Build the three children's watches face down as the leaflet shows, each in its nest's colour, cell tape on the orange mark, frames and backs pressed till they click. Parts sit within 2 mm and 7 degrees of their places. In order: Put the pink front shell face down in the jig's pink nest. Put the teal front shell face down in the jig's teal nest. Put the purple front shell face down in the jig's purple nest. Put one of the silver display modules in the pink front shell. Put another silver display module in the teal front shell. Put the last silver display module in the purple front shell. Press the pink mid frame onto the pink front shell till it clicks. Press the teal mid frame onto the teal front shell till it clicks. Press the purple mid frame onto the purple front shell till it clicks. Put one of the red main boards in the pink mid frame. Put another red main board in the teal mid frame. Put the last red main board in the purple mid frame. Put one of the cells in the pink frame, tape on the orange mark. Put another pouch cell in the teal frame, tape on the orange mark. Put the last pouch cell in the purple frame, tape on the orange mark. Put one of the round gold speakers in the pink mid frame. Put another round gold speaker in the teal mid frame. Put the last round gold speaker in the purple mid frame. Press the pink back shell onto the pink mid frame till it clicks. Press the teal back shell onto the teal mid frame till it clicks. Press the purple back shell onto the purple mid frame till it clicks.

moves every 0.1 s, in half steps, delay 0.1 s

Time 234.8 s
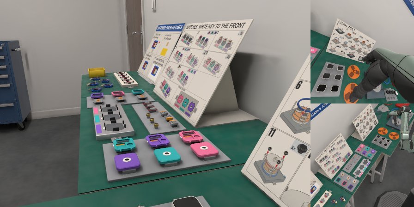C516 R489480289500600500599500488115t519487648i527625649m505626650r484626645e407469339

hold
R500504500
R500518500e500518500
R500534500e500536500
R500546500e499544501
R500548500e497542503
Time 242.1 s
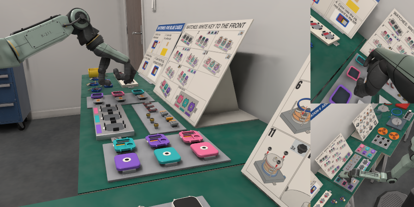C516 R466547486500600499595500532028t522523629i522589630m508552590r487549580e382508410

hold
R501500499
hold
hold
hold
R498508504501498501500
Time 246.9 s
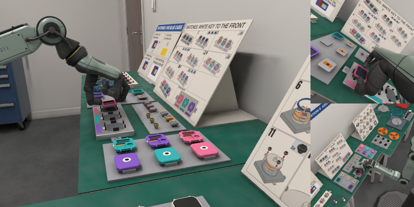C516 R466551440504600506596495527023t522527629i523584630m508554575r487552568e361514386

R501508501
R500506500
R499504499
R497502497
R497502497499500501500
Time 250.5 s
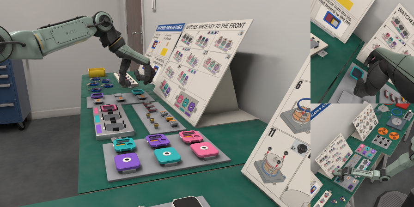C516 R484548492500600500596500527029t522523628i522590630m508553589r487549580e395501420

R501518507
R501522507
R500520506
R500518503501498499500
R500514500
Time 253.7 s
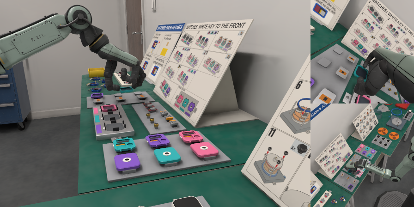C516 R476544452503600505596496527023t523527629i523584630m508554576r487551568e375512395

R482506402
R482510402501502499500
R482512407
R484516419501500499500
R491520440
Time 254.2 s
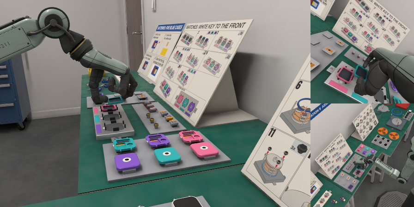C516 R471547427505600507596494526023t523527629i523584630m508554576r487551567e361514386

R495524466500502500500
R498522486
R499512496
hold
hold
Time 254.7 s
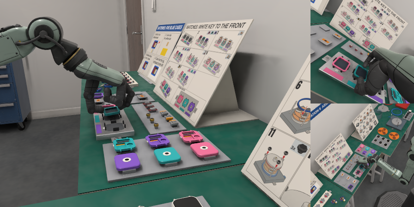C516 R471551422505600507596494526023t523527629i523584630m508554576r487551567e358514386

hold
R501504499499498501500
R501510499500498503500
R501510499
hold
R499502499
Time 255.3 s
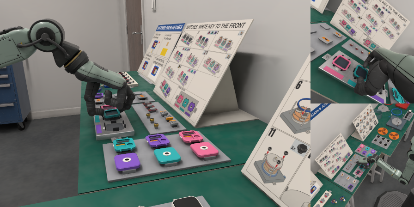C516 R471553421503600507596495526023t523527629i523584630m508554576r487551567e359514386

hold
R497502497499500501500
R497502497496500504500
R500504500493500504500
R500506500493500504500
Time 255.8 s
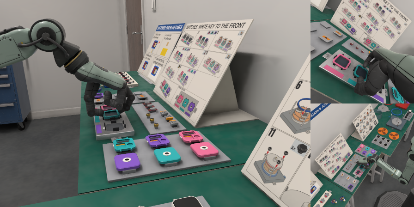C516 R470553421501600504596498527023t523527629i523584630m508554576r487551567e360514386

R500506500494500505500
R501506501496500504500
hold
R500502500
hold
hold
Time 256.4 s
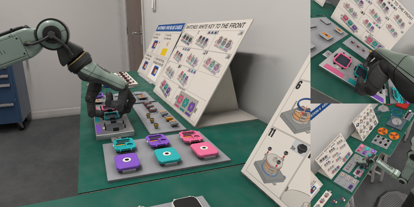C516 R470554421499600501596501526023t523527629i523584630m508554576r487551567e362514386

Rt500506498i501495499
R500504500t500499500i500499500
R500502500i500501500
R500500500499500501500t500499500
R499486501t500499500i500502500
R497472508t500498500i500502500
R488466531t499496500i499504500m500499504r500499503
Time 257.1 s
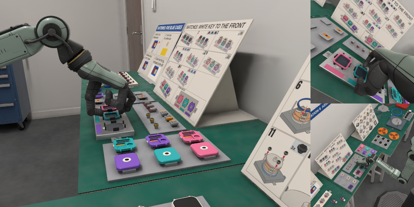C516 R470552422498600500596501526025t523525629i523586630m508554576r487551567e362514387

R477466554500502500500t499497500m500499508r500499506
R469474575m500498509r500499506
R465482588500502500500m500500507r500499507
R462488594500502500500m500500505r500499506
R462492594501502499500r500499505
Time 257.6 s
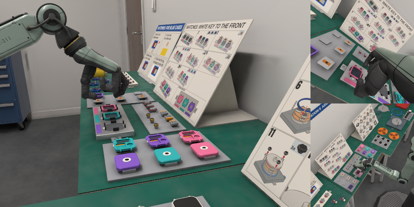C516 R462545443499600500597501524029t522523629i522589630m508552587r487549577e364513388

R462496594501502499500m499500502
R462500594500502500500
R460504592501502501500m500500501
R462504591501502501500
R465508582500502500500
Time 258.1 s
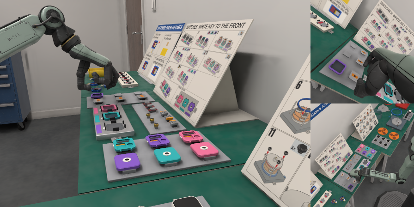C516 R451545469500600500598500522029t522523629i522589630m508552589r487548579e368513396

R471510571500502500500
R480514552501502501500
R488514531
R494508514
R497502503501500499500
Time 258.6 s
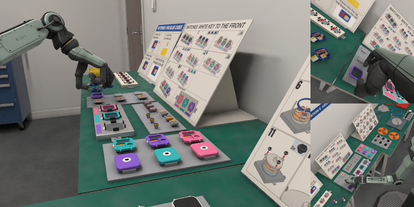C516 R446548481500600500598500520029t522523629i522589630m508552589r487548579e371512402

hold
hold
R503508503
R503518506501500501500
R503522506
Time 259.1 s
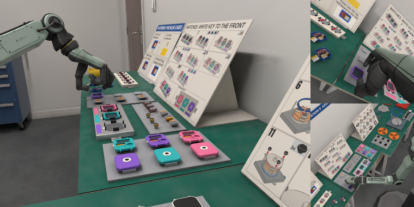C516 R446550482500600500598500520029t522523629i522589630m508552589r487548579e371512402

R503520506
R501516504500498500500
R501514501
R500510500500500500500
R499506499
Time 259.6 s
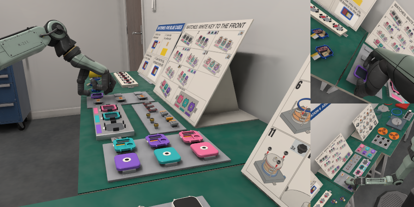C516 R447555483500600500598500521029t522523629i522589630m508552589r487548579e371512402

hold
R500500500
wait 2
Rt500501500i500498500
Rt500505500i500495500
hold
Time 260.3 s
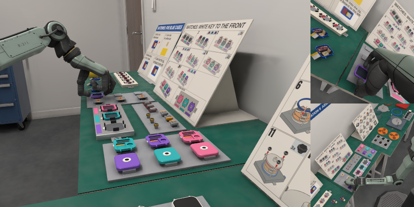C516 R447555483500600500598500521027t522524629i522587630m508552589r487548579e371512402

Ri501495500
Rt501504499i501495500
Rt500501499i500498499
Rt500503498i500497498m500500498r500500498
Rt501505498i501495498m500500496r500500497
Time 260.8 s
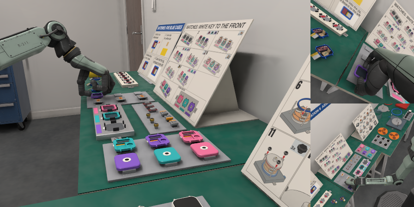C516 R447555483500600500598500521022t522527629i523584630m508552589r487548579e371512402

R500498500t501505499r500500496
R500486497t500505498i501493498m500500496r500500496
R503472492t500506498i501492498m500500496
R511466471501500501500t500507498m500500496r500501497
R520466445500498503500
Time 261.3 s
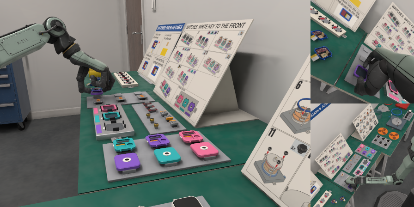C516 R447550480499600501598500521022t523527629i523584631m508552582r487549573e370512400

R528472425500498503500t500508498i501491497m500501497r500501498
R533478412500498503500t500509497i501490496m500501497r500501498
R536484406501498501500
R536490406501498501500t500511497i502489496m500500498r500501498
R536494406
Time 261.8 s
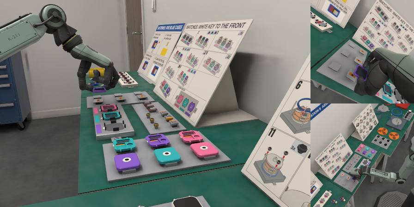C516 R456544456497600502597502523022t523527629i522584631m508553579r487550570e367513391

R534496405500500503500t500511496i502488495m500500498r500501498
R534498405
R536500406499498501500
R536502406499498501500
R536504406501498501500
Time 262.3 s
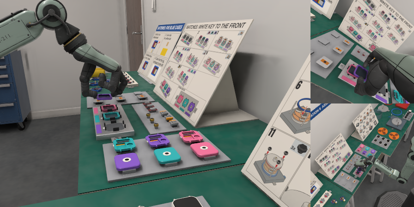C516 R466544429495600503597505525022t522527629i522584631m508553577r487551568e364513388

R534508408
R534510408499500501500
R530514417499500501500
R525518430500498503500
R517522454m500501499r500501499
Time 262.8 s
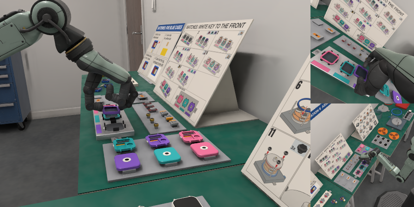C516 R474547406492600504596506527022t522527629i522584631m508553577r487551568e368513386

R509522478
R502514493
R499506499
R500502500
hold
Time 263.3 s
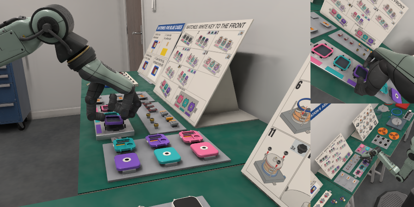C516 R475551403492600504596507527023t522527629i522584631m508554576r487552568e369513386

hold
R503504500504498499500
R503510500509498497500
R501510499
R500506500
R501502499500498500500
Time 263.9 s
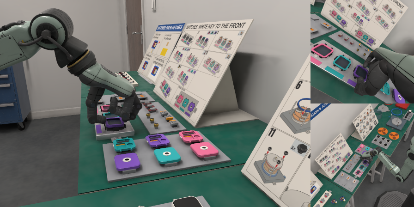C516 R476553403493599507596505528023t522527629i522584631m508554576r487552568e368513386

R501502499
R503502497500500497500
R503502497499500496500
R500502500497500494500
R500504500496500493500
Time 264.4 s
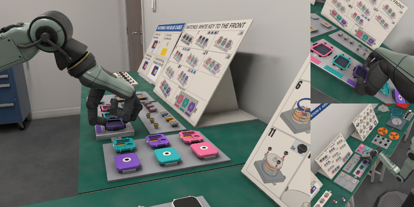C516 R476553402495600507596503529023t523527630i523584631m508554576r487552568e367513386

R500508500496500493500
R499508501497500494500
R500504500499500496500
R500502500
hold
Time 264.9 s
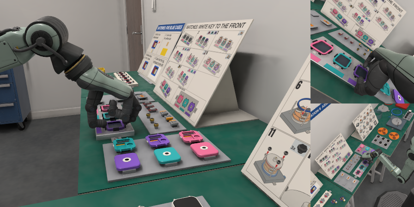C516 R476554402500600504596498529023t523527629i523584631m508554576r487552568e364514386

hold
Rt500506498i501494498
R501504501t500500501i500499500
Rt500499500i500501500
R501500501t500499500
R500486503t500498500i500502500
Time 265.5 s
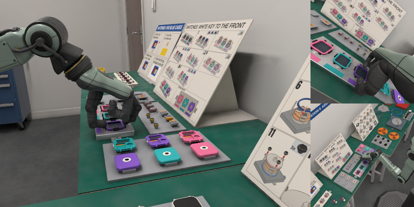C516 R476554402500600504596499529024t523526629i523584631m508554576r487552568e364514386

R500472508t500498500i500502500
R496468531501502501500t499496500i499505500m500499505r500498504
R494468558t499498500m500498509r500497508
R492474582501500501500t499499499m500498509r500497508
R491480596m500500507r500499506
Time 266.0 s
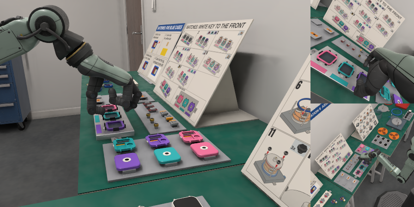C516 R475547414500600505596499528029t522523629i522589631m508552584r487549575e365513387

R490488600501500501500m500500505r500499504
R490492600504500502500r500500503
R488496599m500500502
R490498600r500500501
R490502600503500500500
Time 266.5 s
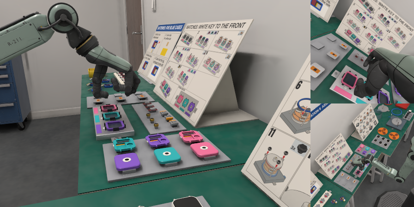C516 R472545443499600506596499527029t522523629i522590631m508552589r487549579e371513391

R490504597504502502500
R490506589
R492508579
R494512555
R496514534503500500500
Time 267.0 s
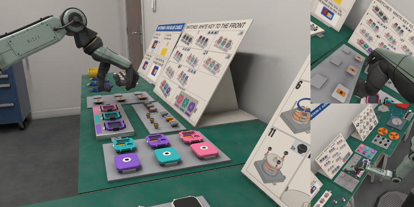C516 R470547465498600507596500527029t522523629i522590631m508552589r487549579e376512398

R498508516
hold
hold
hold
R501504501t500501500i500499499
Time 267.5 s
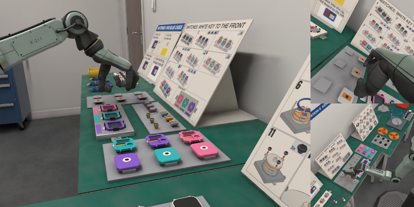C516 R469548467498600508596500526029t522523629i522590631m508552589r487549579e377511399

R501508504501500501500t501505500i501496500
R501508507i501495500
R501508507
R500508506i500498499
R501510504t500506499i500494498m500500498r500500498
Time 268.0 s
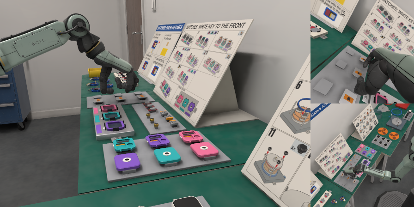C516 R470550469497600509596500526022t522528629i523585630m508552589r487549579e377511399

R501508504t500501500i500499500m500500501r500500501
R500508506t500502500i500497500m499500500r499500500
R500508506t500498500i500503501m500500501r500500501
R501510504
R501512501t500498500
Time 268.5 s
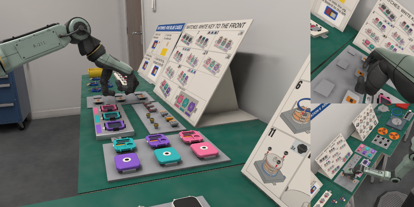C516 R470553470498600509596500526019t522529628i523583630m508552589r486549579e377511400

R500514500
R500510500
R500506500
hold
hold
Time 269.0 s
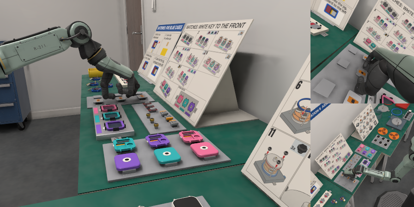C516 R470555471498600509596500526021t522528628i523584630m508552589r487549579e377511400

hold
Rt500503500i500497500
Rt500505500i500495500
hold
Ri501495500
Ri501495500
Rt500498499i500499499
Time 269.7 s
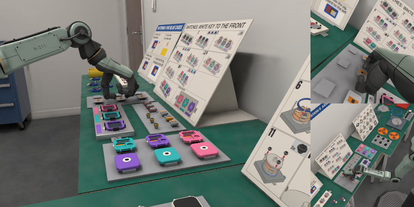C516 R470555471498600509596500526014t522532629i523579631m508552589r487549579e377511400

Rt500502498i500497498m500500497r500500498
Rt501506497i501495497m500500496r500500496
Rt501506498i501495498
Rt500507498i501492498m500500496r500500496
R499492499m500500496r500500497
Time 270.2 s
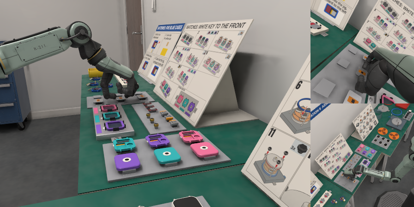C516 R470555471498600509596500526014t523533628i523579630m508553585r487549576e377511400

R500478497i501492497m500500496r500500497
R496468481501500499500m500500496r500501497
R494460456506498497500
R490468427507498496500m500500496r500501497
R486480409509500495500
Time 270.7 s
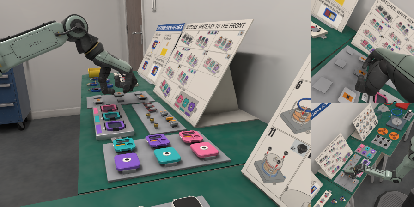C516 R469548464499599512596498527014t523532629i523579631m508553579r487550571e372512394

R485496405510500496500m500501497r500501497
R487510413510500496500
R491520435507500496500
R494524462503500497500
R498522483
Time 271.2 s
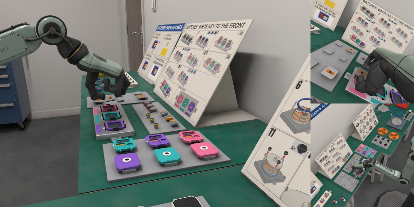C516 R466549442503598520596491527015t523532629i523579631m508554576r487551568e358514385

hold
hold
hold
R499504499506500497500
R496510498509500495500
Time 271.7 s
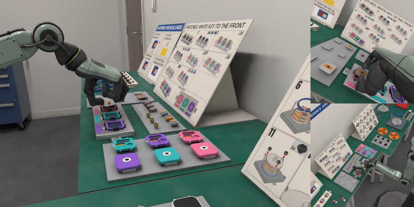C516 R466551441504598520596491527015t523532629i523579631m508554576r487551568e357514385

R497510500506500497500
R500506500
R500502497
R499502496
R497502494499500501500
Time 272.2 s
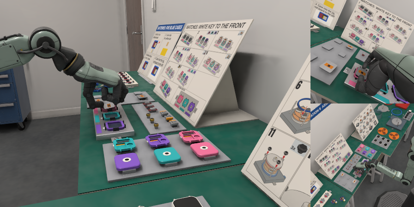C516 R465553441505597524596488527015t523532629i523579631m508554576r487551568e355513384

R496502496494500503500
R499502499491500505500
R500504500488500508500
R500502500491500505500
hold
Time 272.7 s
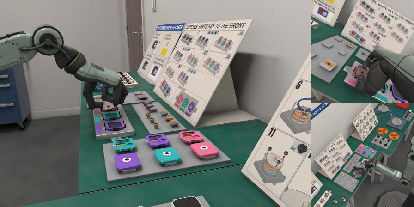C516 R465553440501598517596494527014t523533629i523579631m508554576r487551568e358514385

R499500499
hold
Rt500504498i501493497r500501500
R499502499t500501499i500498499
Rt500499500i500501500r500499500
Rr500499500
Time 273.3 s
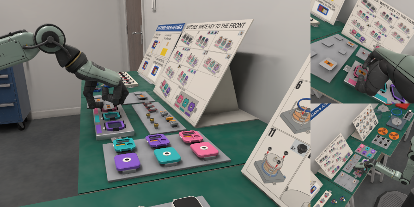C516 R465554440501599517596494527014t523533628i523580631m508554576r487551568e358514385

R499498499t500498501i500501500
R500486500t500498501i500501500
R497476506499500501500t500496500i500503500
R485470522496502501500i500504500m500499503r500499503
R475470540496504501500m500499507r500499506
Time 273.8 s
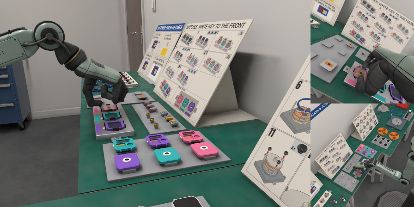C516 R464550441501599516596495527019t523530629i523582631m508554576r487550568e359514385

R463478560494504503500i500501499m500500507r500499506
R457488571494504503500m500500507r500499507
R458498567494504503500t499500500m500500507r500499506
R464504555496504504500
R475508540497502503500m500500504r500500503
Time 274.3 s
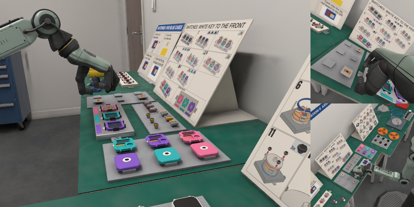C516 R453546457499599510597498523021t523529628i523584630m508552587r487548578e362514388

R484510526499502501500
R491506511499500501500
hold
hold
hold
